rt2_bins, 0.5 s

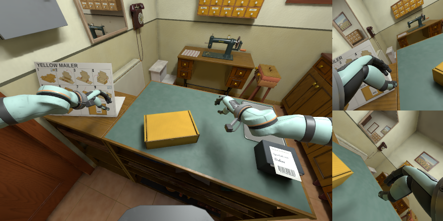R 526 -242 158, 51 11 -85, 84 17 52, 25, tips 12 21 104, 17 58 106, 3 59 105. L 527 260 175, 21 -34 -92, -98 -7 -19, 26, tips 13 -20 105, 18 -59 105, 4 -59 105. Base. Head 0 40. Camera 133 0 543, 70 0 -72, 0 -100 0

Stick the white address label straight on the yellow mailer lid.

0 125 128 130 128 128 128 171 128 128 128 128 128 128 128 128 128 125 128 130 128 128 128 171 128 128 128 128 128 128 128 128 128 70 150 84 128 128
